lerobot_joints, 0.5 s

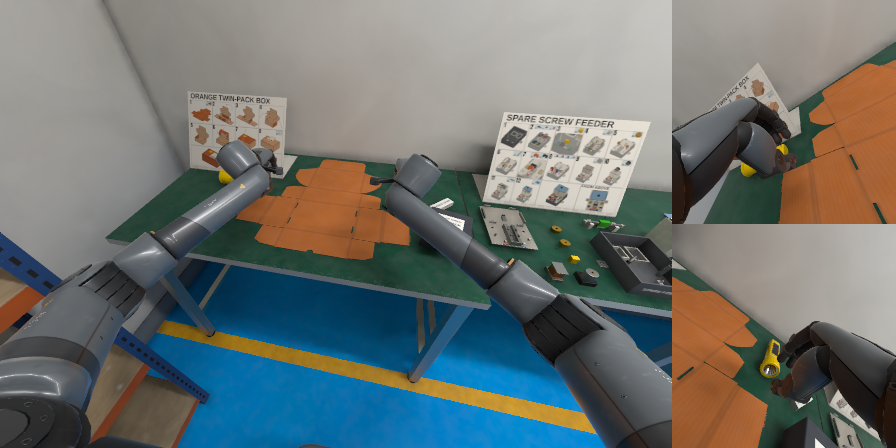R joints 54 26 -47 77 8 -62 60, 770 -74 936, 36 -2 -93, 93 -3 36, 27, tips 17 25 123, 25 69 124, 6 70 124, -15 71 121. L joints 42 48 -34 80 22 -50 47, 775 327 931, 35 6 -94, -93 -13 -35, 25, tips 17 -27 123, 25 -68 124, 6 -70 124, -15 -72 121. Torso joints 599. Base. Head 9 43. Camera 132 13 1359, 72 12 -68, 16 -99 0
{"right_j1.pos": 53.5, "right_j2.pos": 26.4, "right_j3.pos": -47.0, "right_j4.pos": 77.5, "right_j5.pos": 8.4, "right_j6.pos": -62.2, "right_j7.pos": 59.6, "right_grip.pos": 29, "right_thumb_x.pos": 17.1, "right_thumb_y.pos": 25.3, "right_thumb_z.pos": 123.1, "right_index_x.pos": 25.5, "right_index_y.pos": 68.6, "right_index_z.pos": 124.4, "right_middle_x.pos": 5.6, "right_middle_y.pos": 70.0, "right_middle_z.pos": 124.3, "right_ring_x.pos": -14.7, "right_ring_y.pos": 71.0, "right_ring_z.pos": 121.2, "left_j1.pos": 41.8, "left_j2.pos": 48.0, "left_j3.pos": -34.3, "left_j4.pos": 80.4, "left_j5.pos": 22.1, "left_j6.pos": -50.4, "left_j7.pos": 47.2, "left_grip.pos": 26, "left_thumb_x.pos": 17.3, "left_thumb_y.pos": -27.4, "left_thumb_z.pos": 122.7, "left_index_x.pos": 25.5, "left_index_y.pos": -68.1, "left_index_z.pos": 123.9, "left_middle_x.pos": 5.6, "left_middle_y.pos": -69.9, "left_middle_z.pos": 124.0, "left_ring_x.pos": -14.8, "left_ring_y.pos": -71.6, "left_ring_z.pos": 121.1, "t1.pos": 598.8, "forward.pos": 0.0, "left.pos": 0.0, "turn_left.pos": 0.0, "pan.pos": 9.1, "tilt.pos": 43.0}

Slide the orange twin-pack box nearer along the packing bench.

{"right_j1.pos": 59.2, "right_j2.pos": 15.5, "right_j3.pos": -51.4, "right_j4.pos": 53.0, "right_j5.pos": -0.8, "right_j6.pos": -47.4, "right_j7.pos": 68.1, "right_grip.pos": 33, "right_thumb_x.pos": 16.6, "right_thumb_y.pos": 22.1, "right_thumb_z.pos": 123.6, "right_index_x.pos": 25.3, "right_index_y.pos": 70.5, "right_index_z.pos": 124.7, "right_middle_x.pos": 5.6, "right_middle_y.pos": 71.0, "right_middle_z.pos": 124.2, "right_ring_x.pos": -15.2, "right_ring_y.pos": 70.9, "right_ring_z.pos": 121.2, "left_j1.pos": 48.7, "left_j2.pos": 39.8, "left_j3.pos": -36.1, "left_j4.pos": 55.6, "left_j5.pos": 17.2, "left_j6.pos": -33.8, "left_j7.pos": 46.3, "left_grip.pos": 33, "left_thumb_x.pos": 16.8, "left_thumb_y.pos": -22.5, "left_thumb_z.pos": 123.7, "left_index_x.pos": 25.6, "left_index_y.pos": -71.2, "left_index_z.pos": 124.7, "left_middle_x.pos": 5.6, "left_middle_y.pos": -70.7, "left_middle_z.pos": 124.8, "left_ring_x.pos": -15.1, "left_ring_y.pos": -71.5, "left_ring_z.pos": 121.2, "t1.pos": 598.8, "forward.pos": 0.0, "left.pos": 0.0, "turn_left.pos": 0.0, "pan.pos": 9.3, "tilt.pos": 42.9}
